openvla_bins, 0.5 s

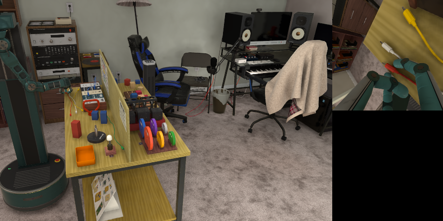R -875 -170 2410, -25 49 83, 30 86 -42, 34, tips 0 29 106, 20 12 152, -19 11 153. Base. Camera 1792, 3 -89 -45

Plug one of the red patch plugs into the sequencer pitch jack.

128 128 128 128 128 128 28 128 128 128 125 126 128 127 128 129 128 128 128
